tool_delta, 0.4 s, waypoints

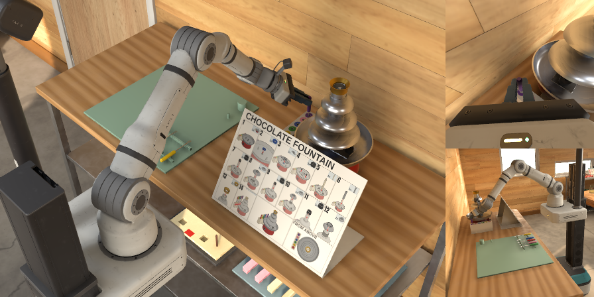R 231 1240 1537, 82 57 3, 3 0 -100, 11. Base. Camera 1384, -2 68 73, 100 3 0

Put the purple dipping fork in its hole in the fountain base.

R487500510500500500489
